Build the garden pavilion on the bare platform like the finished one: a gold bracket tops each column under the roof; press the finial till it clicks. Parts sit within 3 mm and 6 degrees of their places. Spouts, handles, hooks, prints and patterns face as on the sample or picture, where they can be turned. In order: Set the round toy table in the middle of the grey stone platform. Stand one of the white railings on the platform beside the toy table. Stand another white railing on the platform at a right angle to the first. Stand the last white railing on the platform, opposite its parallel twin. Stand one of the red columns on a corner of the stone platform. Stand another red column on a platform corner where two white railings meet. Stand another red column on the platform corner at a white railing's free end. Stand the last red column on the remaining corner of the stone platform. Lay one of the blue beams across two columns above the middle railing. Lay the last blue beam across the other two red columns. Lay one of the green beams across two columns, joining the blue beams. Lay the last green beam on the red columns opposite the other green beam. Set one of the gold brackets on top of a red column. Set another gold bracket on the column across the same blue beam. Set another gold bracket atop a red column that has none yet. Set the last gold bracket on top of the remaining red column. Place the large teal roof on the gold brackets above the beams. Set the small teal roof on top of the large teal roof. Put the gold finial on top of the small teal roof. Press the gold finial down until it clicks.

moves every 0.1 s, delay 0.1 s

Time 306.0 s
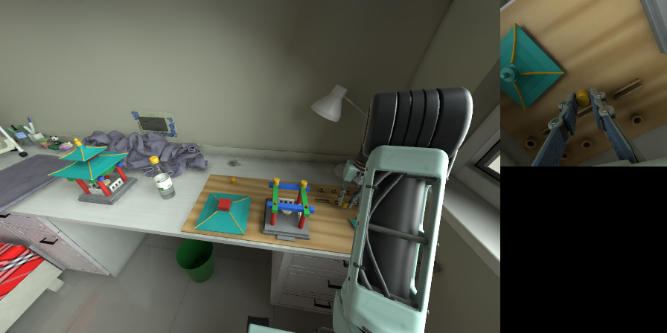C537 R598626363500600500408500540023e551518296

R468462485
R465461483
R466461483
R466461483
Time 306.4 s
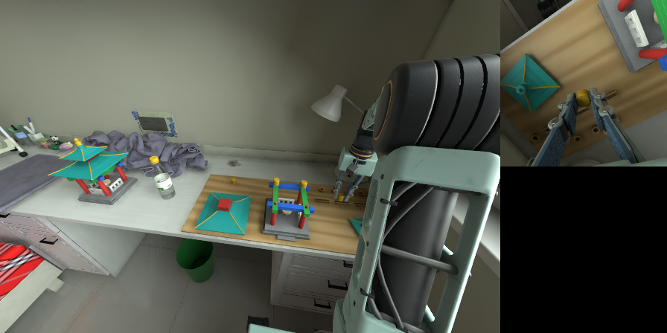C537 R586611357501600501408500540023e546511285

R465462484
R465461484
R466463484
R466468484
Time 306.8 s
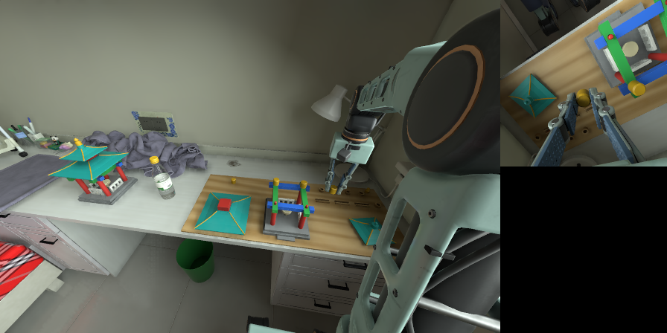C537 R569592349500600501408500540023e541504265

R465476484
R465492484
R467507484
R475515488
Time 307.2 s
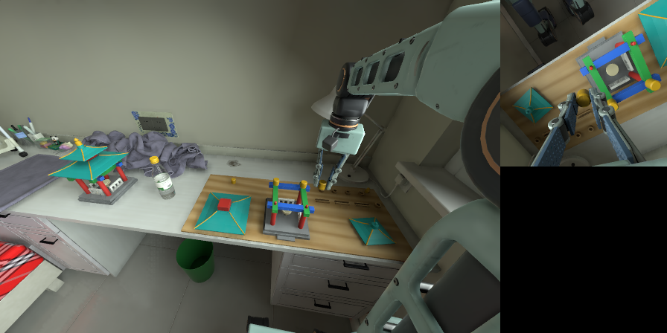C537 R554585342500600500408500540023e540503255

R484516493
R493510497
hold
R500500500
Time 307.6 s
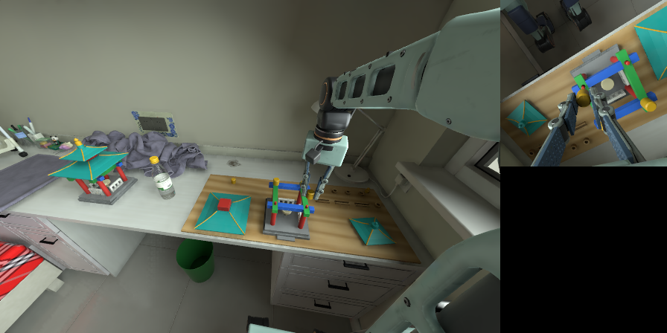C537 R548590339500600500408500540023e540502253

hold
R500502500
R500506499
R500511498
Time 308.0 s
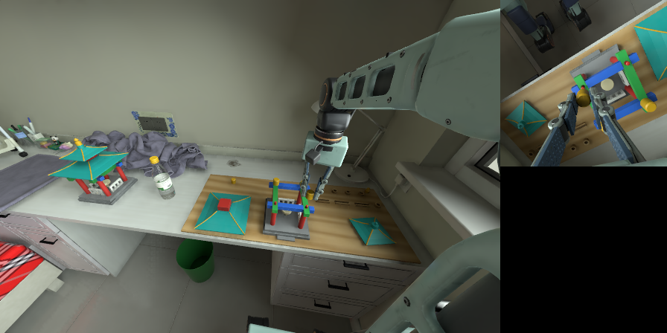C537 R548590339500600500408500540023e540503253

R500514499501500500500
R500514500
R500513500
R500512500
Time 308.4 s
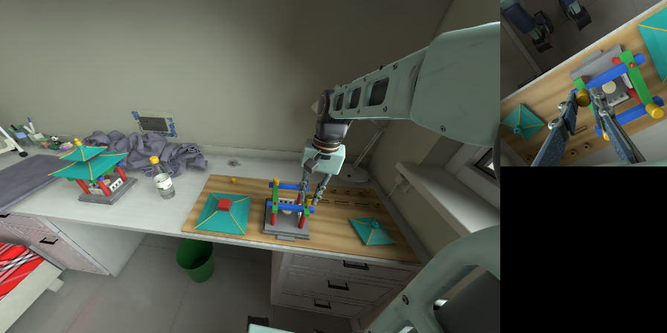C537 R548596338500600501408499540023e540503254

R501511501
R502510502
R502513501
R500514500
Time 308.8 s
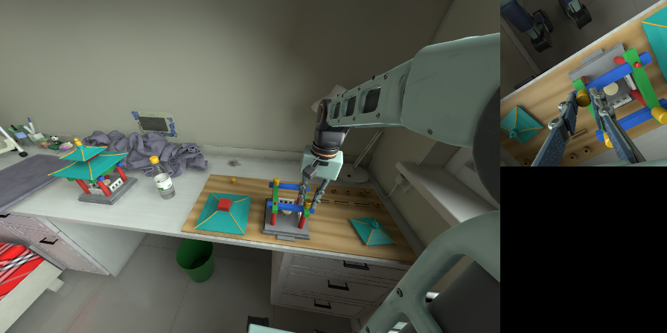C537 R548601339500600501408499540023e539503256

R500510500
hold
R500506500
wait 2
R499503499
R498500499499500500517
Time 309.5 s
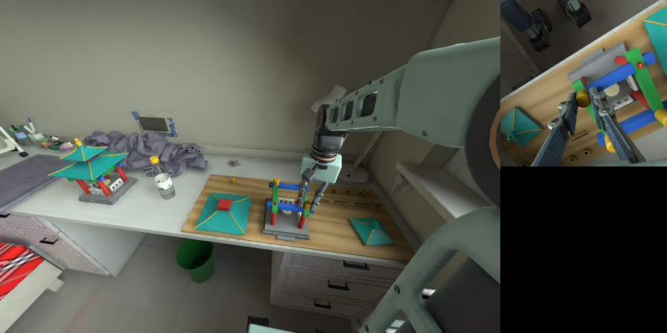C537 R548603339500600501408499540023e539503257

hold
hold
hold
R500497500
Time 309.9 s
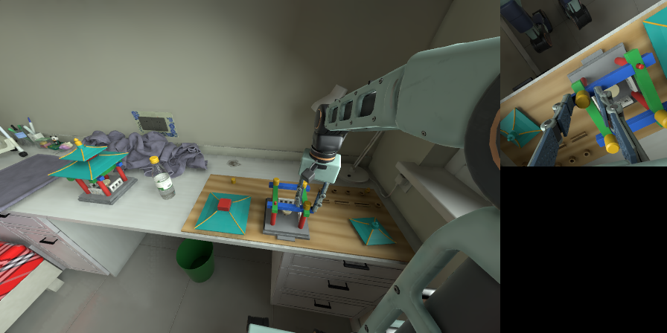C537 R548603339500600500408500540040e539503257

R500486500
R500474501
R496465505501499500500
R491463510
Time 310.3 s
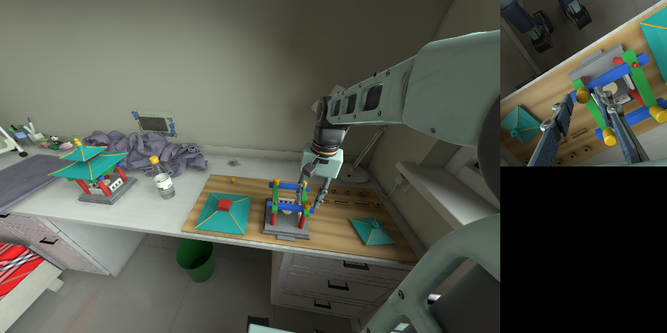C537 R548595339500600501408499540040e540503254

R482471518501498499500
R474485526502497499500
R467499533503496499500
R465509535503496500500
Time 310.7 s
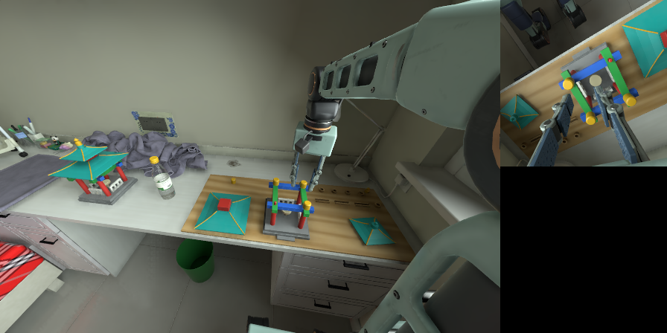C537 R539585348501600503407500536040e538503260

R462514538503496500500
R462514538503496500500
R462513538504496499500
R464513538504496499500e481512530
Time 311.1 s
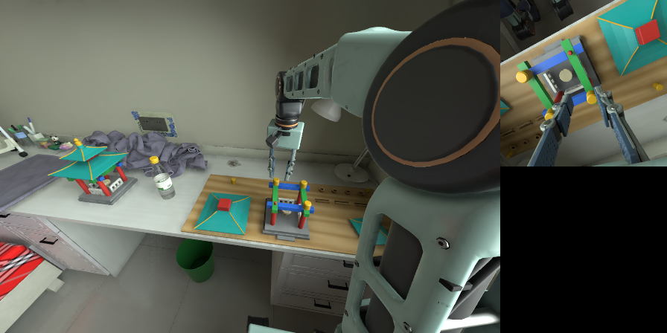C537 R524589362501600506405499531040e533506272

R464515536504496500500
R465518535504496500500
R469523532504496500500
R469529532504496499500
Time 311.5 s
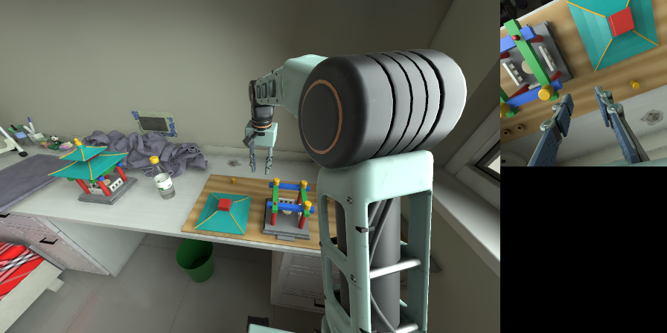C537 R509596378502599511403499526040e525512285

R469532532503497499500
R469533531503497500500
R470533531504497500500
R470532531504497500500
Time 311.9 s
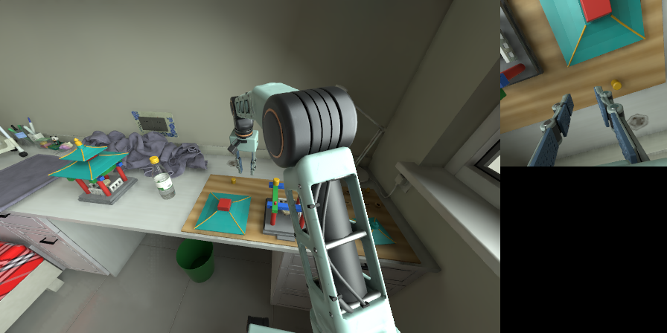C537 R493611393503599515402500520040e515525302

R470531530503496499500
R474530528503497499500
R481525521503498500500
R488519513
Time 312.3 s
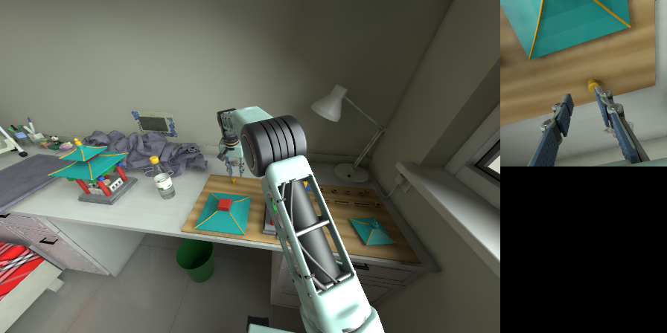C537 R481624405504598519401501516040e508539312

R495510506
R499503502501499500500
hold
hold
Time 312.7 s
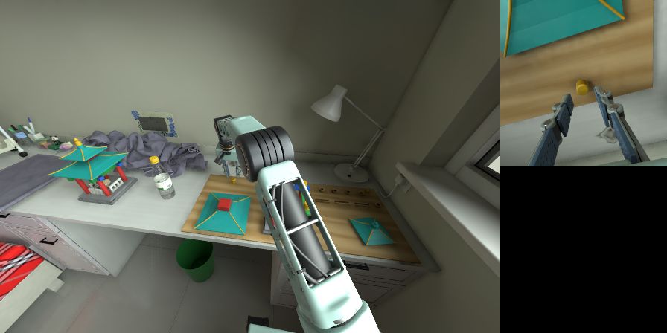C537 R479628408503598520401500515040e507541313

R500510500
R500520499
R500522499
R500516500
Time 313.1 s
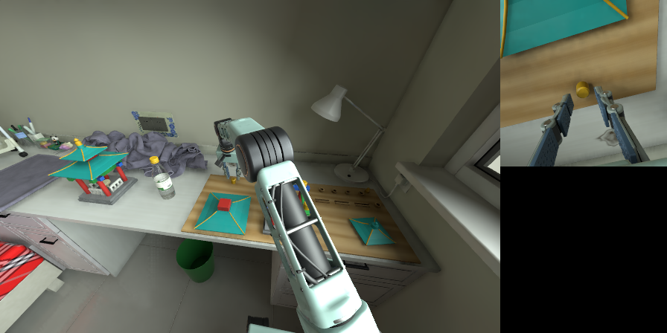C537 R479633407503598520401500514040e507542314

R500509500
hold
hold
R500500500500500500460
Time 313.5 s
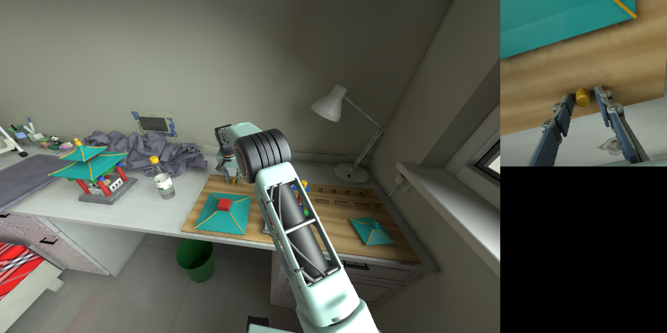C537 R479637407503598521401500514040e506543315

hold
hold
hold
hold
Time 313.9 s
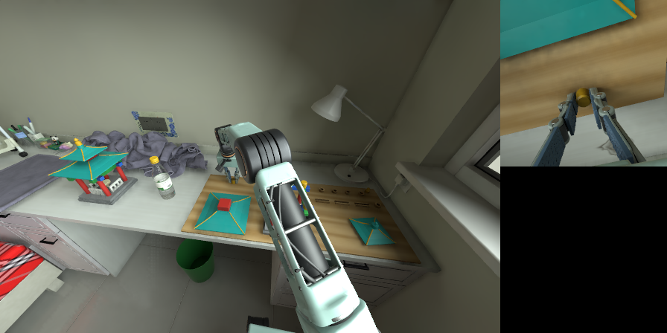C537 R479637407503598521401500514023e506543315

hold
R500498500
R501487499
R502475497
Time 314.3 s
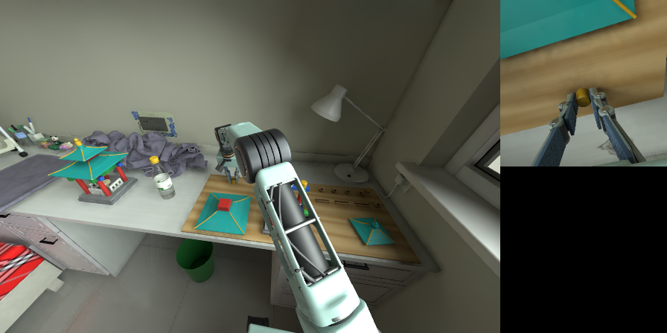C537 R479635407503598521401500514023e507542314

R508468488
R515467477
R521466468
R524467463
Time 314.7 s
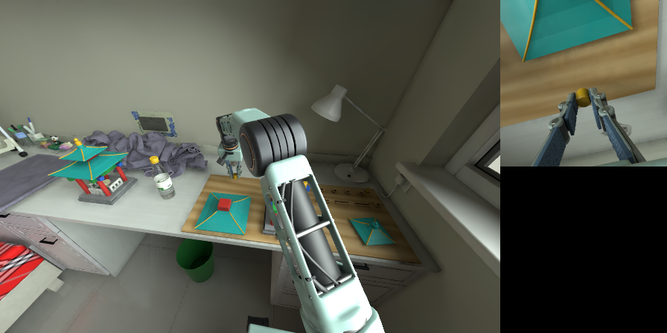C537 R484622400503598521401500514023e510533308

R525469462
R526468461
R525468461
R525468461
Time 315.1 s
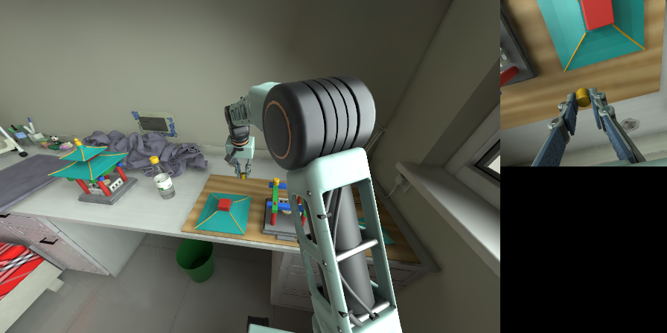C537 R496607382503598522401499514023e520514287

R526468461
R526468461
R525468462
R525468462
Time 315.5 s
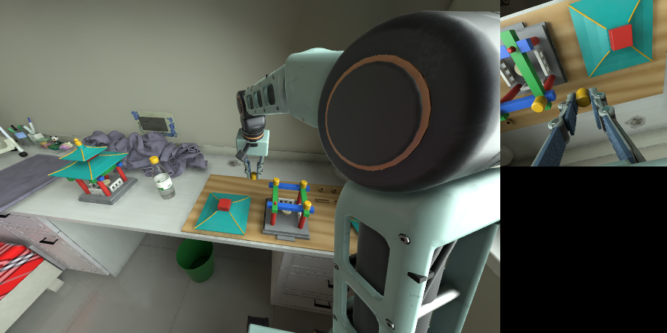C537 R505595367502598522401499514023e528507273

R525471463
R524477464
R523491466
R521506469
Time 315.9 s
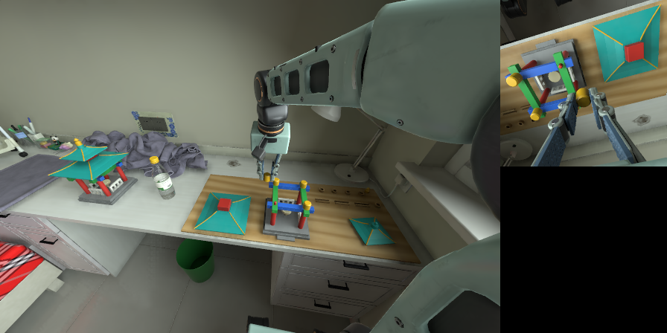C537 R516584351502598522401499514023e536503254

R515515476
R509516485
R505510494
R502504499
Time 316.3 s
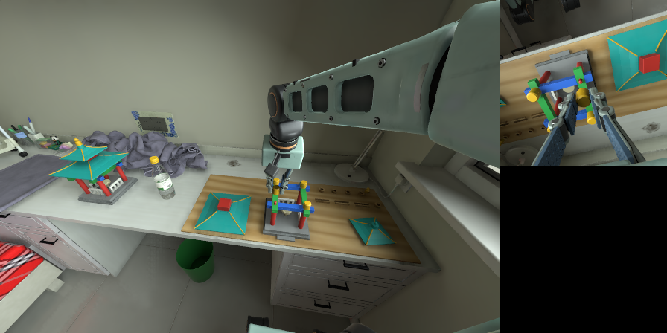C537 R522590342503598521401500514023e541502244

hold
hold
R500505499
R499511498501500500500
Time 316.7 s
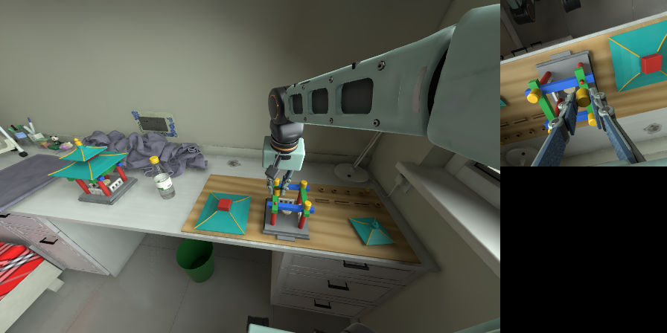C537 R522591342503598521401500514023e541502245

R499514498
R500514499
R500514500
R500513500
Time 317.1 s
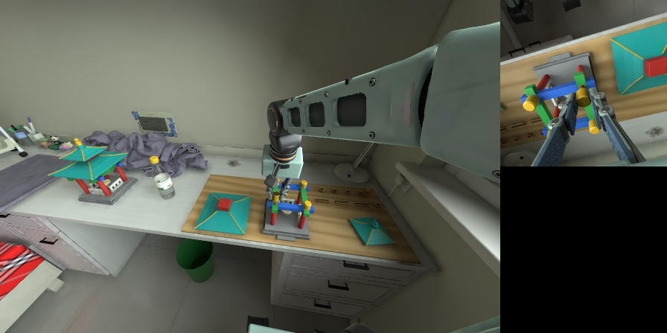C537 R522596341503598521401500514023e541502245

R501511502
R501510503
R501513502
R500514500
